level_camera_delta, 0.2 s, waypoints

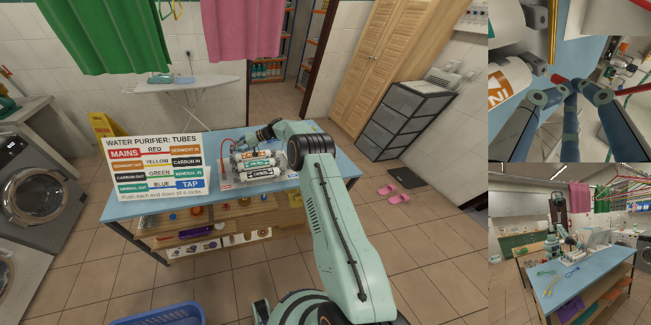R -56 569 656, -84 53 2, -51 -82 25, 0, tips 0 -2 147, 7 5 150, -7 6 149. Base. Head -12 46. Camera 686, 0 72 70, 100 0 0

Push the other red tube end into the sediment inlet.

R498506498500500500523t500517490i473483481m525484482 B500500500
